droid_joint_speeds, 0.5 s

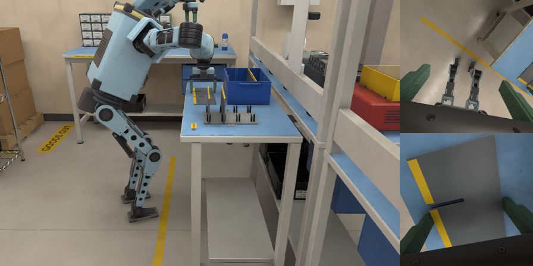R joints -16 108 30 140 86 -70 -7, 328 -324 872, 0 0 -100, 93 -36 0, 110. L joints 147 22 -78 97 -60 107 -98, 412 68 1178, 1 0 -100, 1 -100 0, 110. Torso joints 390. Base. Camera -334 -1858 1348, 36 85 -40, 92 -39 1

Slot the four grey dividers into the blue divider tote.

[0.00, 0.00, 0.00, 0.01, -0.01, 0.00, 0.01, 0.24, 0.00, 0.00, 0.00, 0.00, 0.00, 0.00, 0.00, 0.36, 0.000, 0.000, 0.000, 0.000]
